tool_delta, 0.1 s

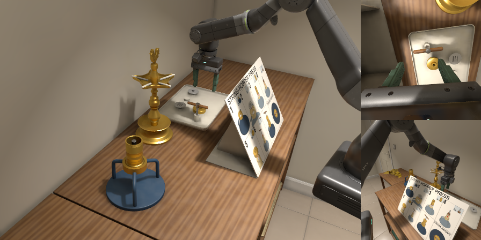R 123 601 1192, 0 100 -2, -89 1 46, 71. Base. Camera 1596, 2 54 84, 100 -4 0

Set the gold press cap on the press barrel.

R459521530499498499500 B500500500
